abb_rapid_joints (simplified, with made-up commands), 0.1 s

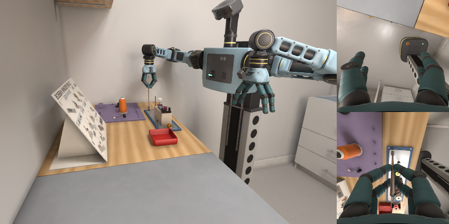R joints 58 94 -49 127 -82 97 44, 347 -366 180, 0 0 -100, -99 17 0, 0, tips 18 -9 131, 19 8 131, -19 5 130, -19 -6 130. L joints 100 103 -78 138 -75 106 -54, 285 359 220, 0 0 -100, 0 -100 0, 112, tips 19 66 131, 19 -66 131, -19 -66 131, -19 66 131. Torso joints 680. Base. Camera 920 826 406, -49 -82 -29, -86 51 2
T_ROB_R: MoveAbsJ [58.4,94.2,-48.6,127.0,-82.2,96.6,43.7], v10, fine, tool0;
T_ROB_R: g_MoveTo 0.3;
T_ROB_R: Set_thumb [18.4,-8.6,130.6];
T_ROB_R: Set_index [18.6,7.9,131.2];
T_ROB_R: Set_middle [-18.6,4.8,130.2];
T_ROB_R: Set_ring [-18.6,-6.2,130.1];
T_ROB_L: MoveAbsJ [100.4,103.1,-78.2,137.5,-75.0,106.5,-53.6], v10, fine, tool0;
T_ROB_L: g_MoveTo 111.7;
T_ROB_L: Set_thumb [18.6,66.1,131.0];
T_ROB_L: Set_index [18.6,-66.1,131.0];
T_ROB_L: Set_middle [-18.6,-66.1,131.0];
T_ROB_L: Set_ring [-18.6,66.1,131.0];
Set_torso [679.5];
Set_base [0.0,0.0,0.0];

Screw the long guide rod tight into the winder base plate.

T_ROB_R: MoveAbsJ [57.4,92.0,-47.4,124.4,-83.7,97.7,81.9], v150, fine, tool0;
T_ROB_R: Set_thumb [18.5,1.6,125.9];
T_ROB_R: Set_index [18.6,-9.6,122.5];
T_ROB_R: Set_middle [-18.6,-8.9,123.1];
T_ROB_R: Set_ring [-18.6,7.6,123.0];
Set_base [-0.1,0.0,0.0];
